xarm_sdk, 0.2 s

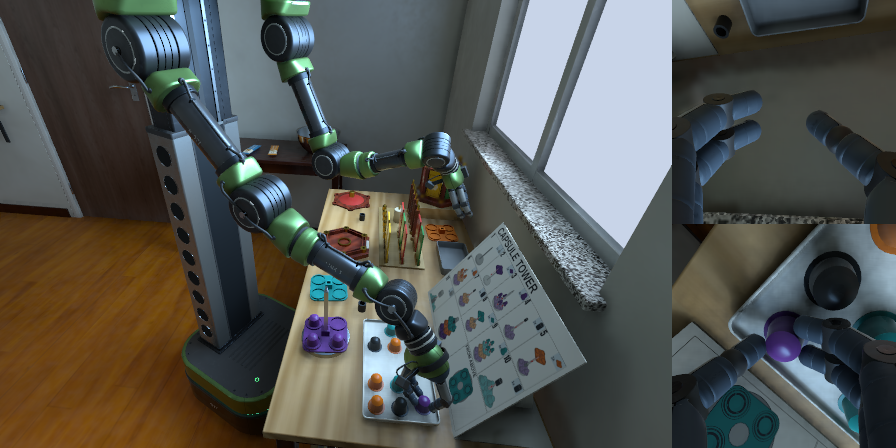R 756 -209 31, 13 -3 -99, -97 20 -14, 20, tips 0 -21 146, 12 15 147, -12 17 146. L 667 324 213, 49 9 -86, -17 99 0, 31, tips 0 24 146, 12 -23 147, -12 -23 147. Base. Camera 809 -675 722, -44 73 -53, 85 53 3
right.set_servo_cartesian([755.8, -208.6, 30.6, -172.2, -0.2, -101.6])
right.set_gripper_position(135)
right.move_thumb(0.0, -20.8, 145.6)
right.move_index(11.5, 15.2, 146.9)
right.move_middle(-11.5, 17.2, 146.4)
left.set_servo_cartesian([667.0, 324.4, 212.8, 179.9, 30.1, -170.1])
left.set_gripper_position(207)
left.move_thumb(0.0, 24.5, 145.6)
left.move_index(11.5, -23.3, 146.7)
left.move_middle(-11.5, -23.3, 146.7)
base.move(0.0, 0.0, 0.0)

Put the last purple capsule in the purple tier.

right.set_servo_cartesian([756.4, -208.6, 34.2, -172.2, -0.2, -101.6])
right.set_gripper_position(24)
right.move_thumb(0.0, -15.8, 143.6)
right.move_index(11.5, 13.7, 146.0)
right.move_middle(-11.5, 14.2, 145.4)
left.set_servo_cartesian([667.3, 324.2, 212.7, 179.9, 30.1, -170.2])
left.set_gripper_position(211)
left.move_thumb(0.0, 24.7, 145.6)
left.move_index(11.5, -23.7, 147.0)
left.move_middle(-11.5, -23.7, 147.0)
base.move(0.1, 0.0, 0.0)
